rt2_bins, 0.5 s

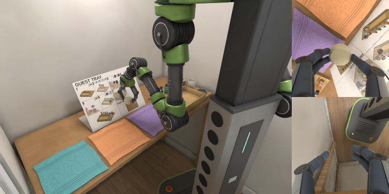R 167 -297 -13, 0 0 -100, -34 94 0, 55, tips 0 -37 146, 12 36 147, -12 36 147. L 369 333 144, 0 0 -100, 65 76 0, 46, tips 0 32 145, 12 -33 147, -12 -30 146. Base. Camera -519 574 677, 81 -32 -50, -38 -93 -2

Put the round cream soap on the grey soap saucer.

0 128 128 128 128 128 128 143 128 128 128 128 128 128 128 128 128 138 45 128 128 128 87 190 128 128 128 128 128 128 128 128 128 128 128 128
